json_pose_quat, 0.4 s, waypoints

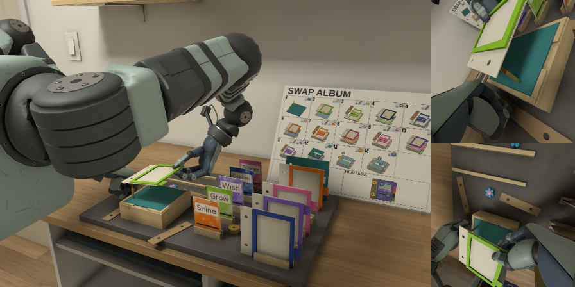R 463 -55 124, -76 62 -16, 15 -7 -99, 0, tips 13 34 104, 18 45 105, 4 44 105, -10 40 102. L 419 76 31, 1 0 -100, -93 38 -1, 0, tips 17 -37 67, 14 -41 105, 5 -36 62, -8 -34 56. Base. Camera -209 -526 470, 83 45 -33, 47 -88 -3
{"right": {"position": [0.463, -0.055, 0.124], "rotation": [0.591, -0.681, -0.343, 0.264], "gripper": 0.000, "thumb": [0.013, 0.034, 0.104], "index": [0.018, 0.045, 0.105], "middle": [0.004, 0.044, 0.105], "ring": [-0.010, 0.040, 0.102]}, "left": {"position": [0.419, 0.076, 0.031], "rotation": [0.003, -0.557, 0.830, -0.003], "gripper": 0.000, "thumb": [0.017, -0.037, 0.067], "index": [0.014, -0.041, 0.105], "middle": [0.005, -0.036, 0.062], "ring": [-0.008, -0.034, 0.056]}, "base": [0.000, 0.000, 0.000]}

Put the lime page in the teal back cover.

{"right": {"position": [0.463, -0.054, 0.117], "rotation": [0.587, -0.677, -0.349, 0.275], "thumb": [0.012, 0.045, 0.100], "index": [0.017, 0.037, 0.102], "middle": [0.003, 0.042, 0.104], "ring": [-0.010, 0.038, 0.101]}, "left": {"position": [0.420, 0.089, 0.029], "rotation": [0.003, -0.558, 0.830, -0.001], "index": [0.013, -0.047, 0.106]}}
